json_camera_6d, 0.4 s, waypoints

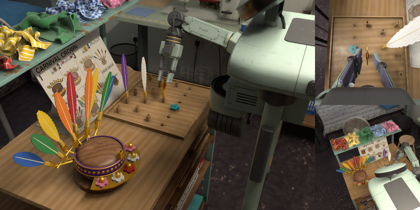R 31 -115 1519, -21 97 13, -90 -25 35, 30. Base. Camera 874, 1 -83 -56
{"arm": {"position": [0.031, -0.115, 1.519], "rotation": [-0.372, 0.044, -0.927, -0.903, -0.248, 0.351], "gripper": 0.030}, "base": [0.000, 0.000, 0.000]}

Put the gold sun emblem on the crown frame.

{"arm": {"position": [0.031, -0.111, 1.522], "rotation": [-0.374, 0.047, -0.926, -0.903, -0.248, 0.351], "gripper": 0.000}, "base": [0.000, 0.000, 0.000]}
